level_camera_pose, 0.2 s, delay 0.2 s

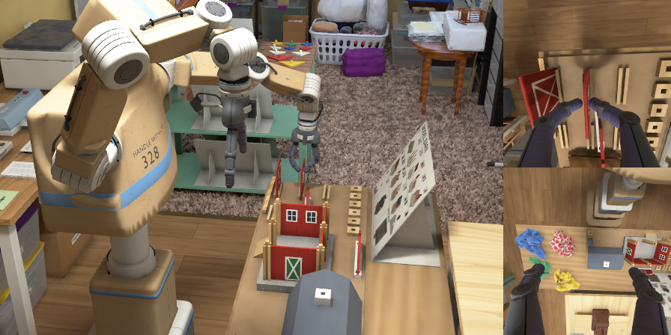R -38 646 1262, 0 100 0, 16 0 99, 126, tips 0 -74 146, 0 74 147. L 153 1077 2060, -5 100 1, 99 5 -15, 9, tips 0 11 146, 0 -15 146. Base. Camera 1181, -1 46 89, 100 1 0
R490661566500600500516500599126t500500500i500500500 L538769765495600501599505485009t500500500i500500500 B500500500

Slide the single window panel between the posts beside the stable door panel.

R490662565 L538769765495600501599505485000t500493499i500506499
